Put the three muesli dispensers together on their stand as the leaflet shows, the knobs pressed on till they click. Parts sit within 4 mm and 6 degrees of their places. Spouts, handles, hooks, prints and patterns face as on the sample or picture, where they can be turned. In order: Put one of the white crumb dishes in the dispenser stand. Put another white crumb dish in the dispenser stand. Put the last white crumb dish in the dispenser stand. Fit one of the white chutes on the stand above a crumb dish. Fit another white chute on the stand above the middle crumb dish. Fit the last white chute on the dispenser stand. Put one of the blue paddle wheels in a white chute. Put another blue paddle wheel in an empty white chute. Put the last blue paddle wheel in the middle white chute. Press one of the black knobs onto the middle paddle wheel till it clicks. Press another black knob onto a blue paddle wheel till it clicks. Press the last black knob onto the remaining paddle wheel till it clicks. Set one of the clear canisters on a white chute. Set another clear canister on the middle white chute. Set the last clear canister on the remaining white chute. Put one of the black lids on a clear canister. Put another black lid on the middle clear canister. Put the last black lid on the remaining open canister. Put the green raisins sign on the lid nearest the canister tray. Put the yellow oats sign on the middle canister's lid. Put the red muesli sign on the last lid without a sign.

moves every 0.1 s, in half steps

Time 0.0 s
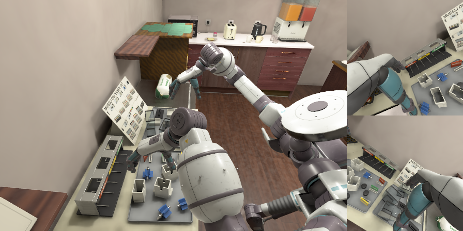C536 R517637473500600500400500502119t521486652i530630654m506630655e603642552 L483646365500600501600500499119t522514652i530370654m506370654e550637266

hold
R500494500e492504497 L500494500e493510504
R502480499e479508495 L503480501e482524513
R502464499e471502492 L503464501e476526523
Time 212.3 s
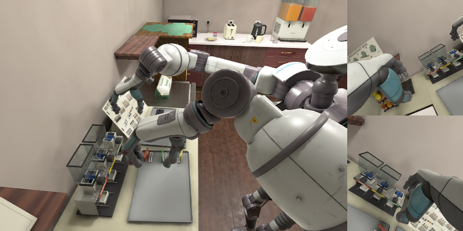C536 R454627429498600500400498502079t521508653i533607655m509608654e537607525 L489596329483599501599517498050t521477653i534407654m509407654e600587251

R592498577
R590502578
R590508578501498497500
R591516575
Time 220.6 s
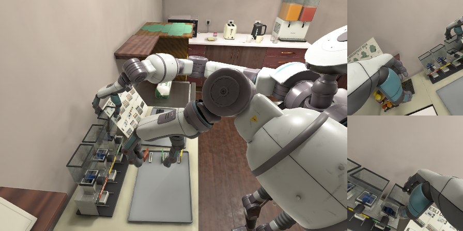C536 R423639436487599493401488507050t522523653i533594654m509594654e534615521 L489596330483599500599517498050t521477653i534407654m509407654e600587251

R480506492505500488500
R482508491505500488500
R483510493505498488500
R488516495506498490500
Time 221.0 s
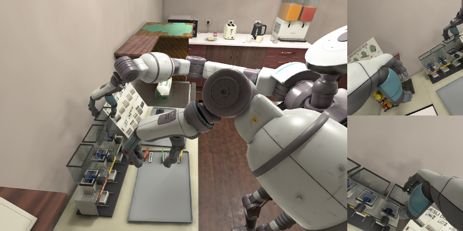C536 R420640434496600497400497506050t521524653i533594654m509594654e530612513 L489596330483599500599517498050t521477653i534407654m509407654e600587251

R493522499
R498520501502500499500
R499508503
R499500503500500500500
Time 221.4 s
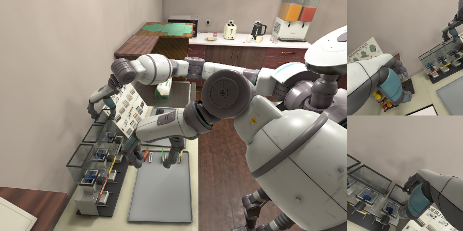C536 R419642434499600499400499506050t521523653i533594654m509594654e529613512 L488596329483599500599517498050t521477653i534407654m509407654e600587251

R501500502
hold
Rt501517497i500491499m500493499
Rt500506500i500497500m500497500
Rt500499500i500501500m500501500
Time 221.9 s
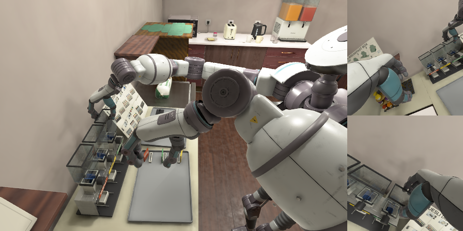C536 R420642434499600499400499506052t521522653i534594654m509594654e529613512 L489596330483599500599517498050t521477653i534407654m509407654e600587251

hold
Ri500501500
Rt500499500i500501500m500501500
Rt500497500i500503500m500503500
Rt500492500i500507500m500508500
Rt500490500i500509500m500510500
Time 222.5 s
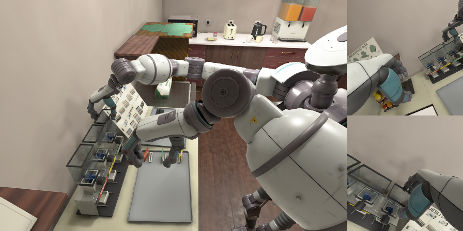C536 R420643435499600499400499506060t521518653i534598654m509598654e529613512 L489596330483599500599517498050t521477653i534407654m509407654e600587251

Rt500493500i500506500m500506500
hold
hold
R500498500
R500488500
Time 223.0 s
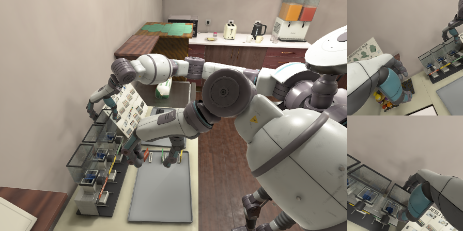C536 R420642435499600499400499506072t521512653i534604654m509605654e529613512 L489596330483599500599517498050t521477653i534407654m509407654e600587251

R500476500
R500460500
R500454500
R500456500
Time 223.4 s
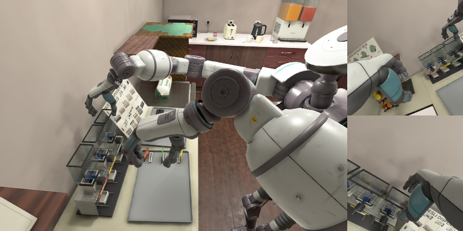C536 R420635435499600499400499506072t521512653i534604654m509605654e529609511 L489596330483599500599517498050t521477653i534407654m509407654e600587251

R500470500
R500486500
hold
hold
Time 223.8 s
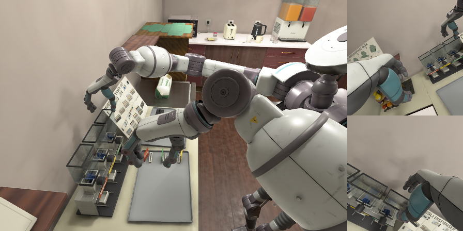C536 R420631435499600499400499506072t521512653i534604654m509605654e529607510 L489596330483599500599517498050t521477653i534407654m509407654e600587251

hold
R515496512t500504500i500498500m500499500
R533494530t500507500i500494500m500495500
R556490553t500510500i500491500m500492500
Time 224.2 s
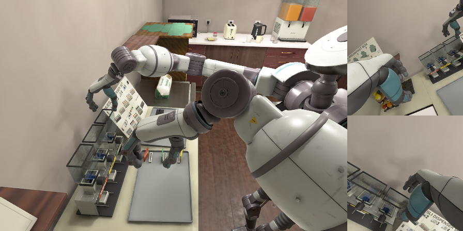C536 R422631437499600499400499506068t521515653i534602654m509603654e531607514 L488596329483599501599517498050t521477653i534407654m509407654e600587251

R572488567t500511500i500489500m500489500
R579488577t500510500i500489500m500489500
R581490576t500509500i500490500m500489500
R580492574t500503499i500498500m500499500
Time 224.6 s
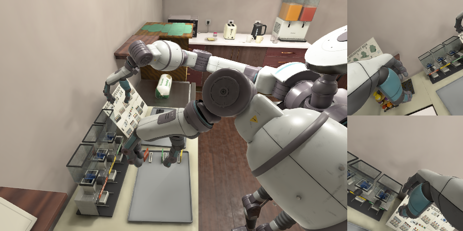C536 R438628452498600499400498506043t522527653i534589654m509590654e542608531 L489596330483599501599517498050t521477653i534407654m509407654e600587251

R581494576501500497500t500498500i500500501m500500501
R580498579t500499500i500499500m500499500
R580500579i500499500m500499500
R577508578t501511498i499494498m500494498
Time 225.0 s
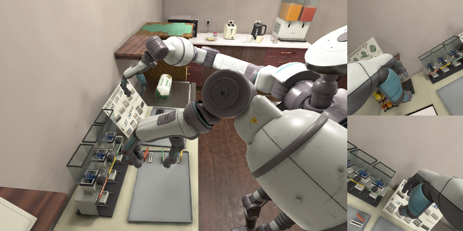C536 R454628467498600499400498506041t521527653i534588655m509589654e557610547 L489596329483599501599517498050t521477653i534407654m509407654e600587251

R576520576t500501500i500498500m500499500
R572540571501500497500t500501500i501500500
R565558563t500506499i500497500m500497500
R554576554t500499500i500501500m500500501
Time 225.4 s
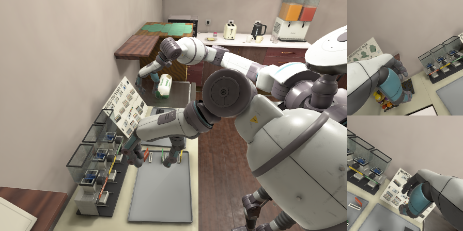C536 R469635482498600500400498506035t522531653i534585654m509587654e574612561 L489596330483599501599517498050t521477653i534407654m509407654e600587251

R544590543t500504500i499498500m500498500
R536598536t499496501i500502500m500501500
R531600531
R530602528
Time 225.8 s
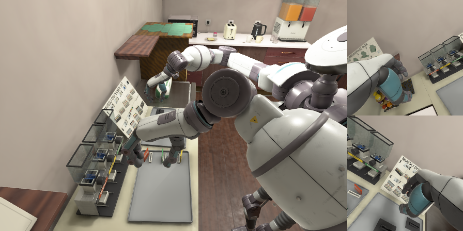C536 R477654490499600500400499506034t521531653i533585654m509586654e588615568 L489596330483599501599517498050t521477653i534407654m509407654e600587251

R531602527
R531602527
R530602529
R530602529
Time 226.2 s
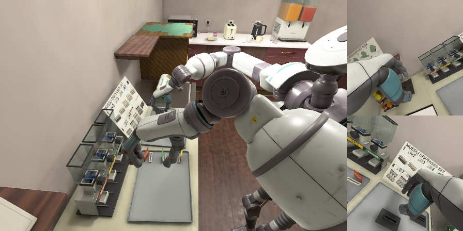C536 R483676496499600500400499506036t521530653i533586654m509586654e597616572 L489596330483599501599517498050t521477653i534407654m509407654e600587251

R530602529
R530600528
R528596524
R518576518
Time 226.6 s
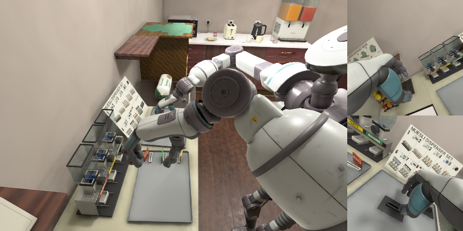C536 R489694501500600500400500506036t521530653i533586654m509586654e603617573 L489596330483599501599517498050t521477653i534407654m509407654e600587251

R509554509
R504528503
hold
R500500500
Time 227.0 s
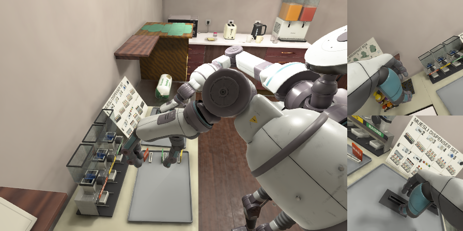C536 R491704503499600500400499506036t521530653i533586654m509586654e604617574 L489596330483599500599517498050t521477653i534407654m509407654e600587251

hold
hold
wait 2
R501500488
R503500479
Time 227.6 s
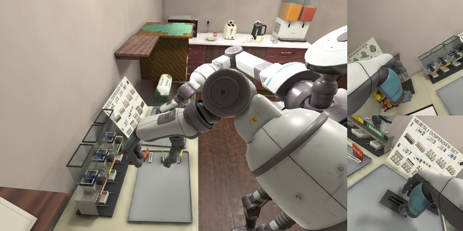C536 R491704501499600499400499506036t521530653i533586654m509586654e603618573 L489596330483599500599517498050t521477653i534407654m509407654e600587251

R502500481
R501500493
hold
hold
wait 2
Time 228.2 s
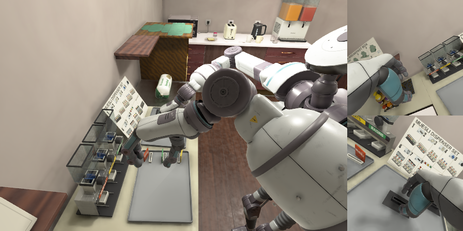C536 R491704500499600500400499506036t521530653i533586654m509586654e602618573 L489596330483599500599517498050t521477653i534407654m509407654e600587251

hold
R500516500t500504500i500498500m500497500
R501530502t500505500i500497500m500496500
R501538502t500505500
R501532502501500502500t500504500i500497500m500496500
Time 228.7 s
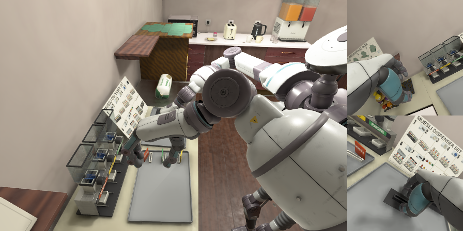C536 R491709500500600500400500506028t521534653i533583654m509583654e601619573 L489596330483599500599517498050t521477653i534407654m509407654e600587251

R500520500t500503500i500497500m500496500
Rt500503500i500497500m500496500
Rt500504500i500497500m500496500
Rt500504500i500497500m500496500
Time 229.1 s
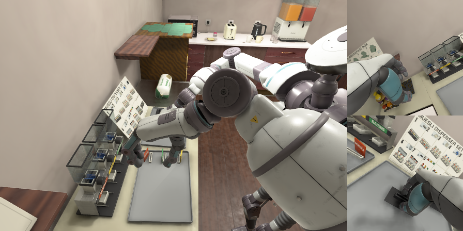C536 R491711500499600500400499506021t521537653i533580654m509578654e601620573 L489596330483599500599517498050t521477653i534407654m509407654e600587251

Rt500504500i500497500m500496500
Rt500504500i500497500m500496500
Rt500505500i500497500m500496500
Rt500505500i500497500m500496500
